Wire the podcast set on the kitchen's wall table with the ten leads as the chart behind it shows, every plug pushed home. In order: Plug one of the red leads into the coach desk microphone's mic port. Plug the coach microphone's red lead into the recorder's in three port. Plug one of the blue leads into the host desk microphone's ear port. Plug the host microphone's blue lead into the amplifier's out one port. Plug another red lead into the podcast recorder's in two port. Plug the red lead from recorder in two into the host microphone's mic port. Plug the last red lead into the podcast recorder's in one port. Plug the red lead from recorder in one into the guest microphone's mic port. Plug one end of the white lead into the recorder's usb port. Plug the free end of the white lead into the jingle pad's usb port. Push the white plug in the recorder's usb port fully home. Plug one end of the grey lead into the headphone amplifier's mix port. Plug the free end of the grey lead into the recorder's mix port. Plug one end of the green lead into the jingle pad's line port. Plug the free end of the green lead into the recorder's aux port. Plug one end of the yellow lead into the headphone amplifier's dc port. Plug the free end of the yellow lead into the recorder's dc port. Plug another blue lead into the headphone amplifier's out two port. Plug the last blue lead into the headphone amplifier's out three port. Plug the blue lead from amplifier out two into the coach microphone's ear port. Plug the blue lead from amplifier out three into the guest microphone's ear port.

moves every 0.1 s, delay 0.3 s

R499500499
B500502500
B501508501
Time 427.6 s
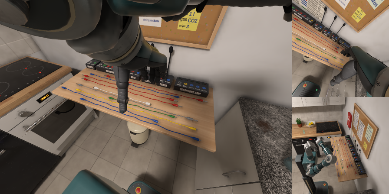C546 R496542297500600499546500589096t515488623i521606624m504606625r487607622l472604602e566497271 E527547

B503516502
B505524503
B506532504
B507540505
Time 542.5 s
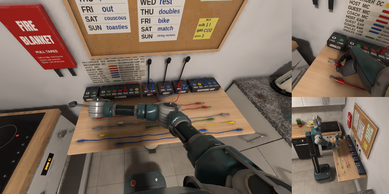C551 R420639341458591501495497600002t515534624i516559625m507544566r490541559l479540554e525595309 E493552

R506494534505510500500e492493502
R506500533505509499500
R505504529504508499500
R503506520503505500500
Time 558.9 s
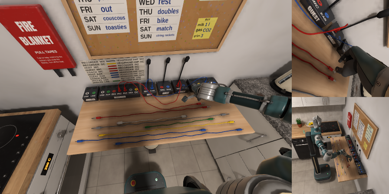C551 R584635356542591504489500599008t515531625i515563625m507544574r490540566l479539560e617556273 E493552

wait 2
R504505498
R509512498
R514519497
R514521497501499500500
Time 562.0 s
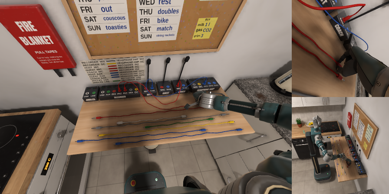C551 R591649355542591505488499599003t515534624i516560624m507544569r490540561l479539555e617559273 E493552

Rt500501500i500499500m499500502r500500502l500500502
Rt501505499i501495499r500500501l500500501
Rt501509497i501491497m500500498r500501498l500500499
Rr500500497
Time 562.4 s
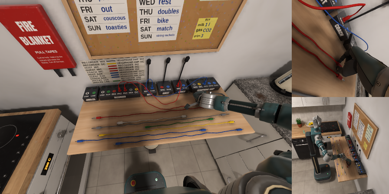C551 R591649355542591505488499599004t514534624i516561625m507544569r490541561l479540555e617559273 E493552

Rt501508498i501490497m500500497r500500497l501501498
Rm500500497r500501497l501501498
Rm500500497r500501497l500501498
Rm500500497l500500498
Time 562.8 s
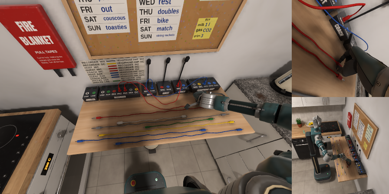C551 R591649355542591505488499599001t514535623i516559624m507544568r490541560l478540554e617559273 E493552

R499499499
R499497499m500501498r499501499l500501499
R499493499
R497488498500499500500t501505498i501495498
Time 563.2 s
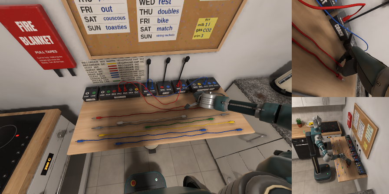C551 R591649355542591505488499599001t514535624i516559625m507544564r490542557l478541552e617559273 E493552

R492480497501498500500t500502499i500498499m500500501
R488474496501498500500m500499502r500500501l501499501
R483470494502497500500m500499503r500499502l501499502e504492492
R477469494502496500500e504491493
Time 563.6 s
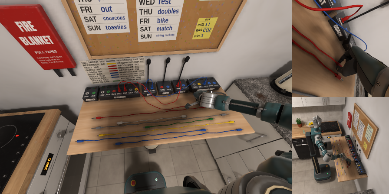C551 R590646355542591506488500599002t514535624i516559624m507545563r490543556l478542551e618558271 E493552

R471475493502496501500e500495500
R466483494502496501500e497498507
R460492494502496501500
R457497494502496500500
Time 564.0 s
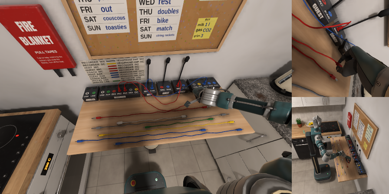C551 R583634353541591510483497598003t514534624i516559624m507544565r490542558l479541553e619555269 E493552

R455500493502495500500
R456500493502495501500
R457500494502496501500
R460499498502496501500e483504526
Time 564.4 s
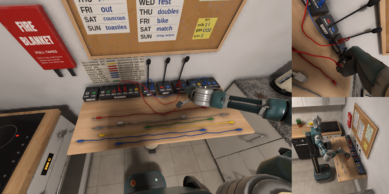C551 R569631351540591514478494597003t514534624i516559624m507544566r490542558l479541553e617556274 E493552

R466500507502496501500e484502524
R475499518502496501500e486501520
R485500529502496501500e488501516
R491499537503495501500e489499514
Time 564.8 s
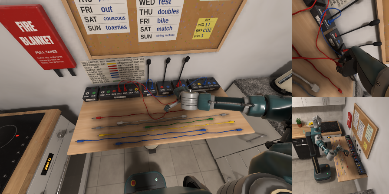C551 R552631350538590519472491596002t514534624i516559624m507544566r490542558l479541553e611559285 E493552

R494499540503495501500t501503499m500500501r500500501
R495500539502495500500t501505499i501495499
R495502535502496500500t501506499i501494499m500501500r500501499
R496504528502497501500t501507498i501493498m500501498r500501498l500500499
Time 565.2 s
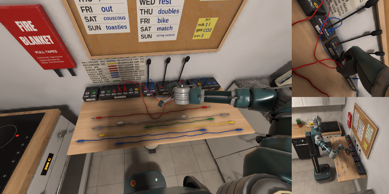C551 R545631361536590524467488594003t514534624i516559624m507544566r490542558l479541553e606559292 E493552

R497506516t501508498i501492497l500500498
R499506507t501507498i501494498m500500498r500501498
R499504502t501504499i500498499
Ri500498500m500500501r500500501l500500501
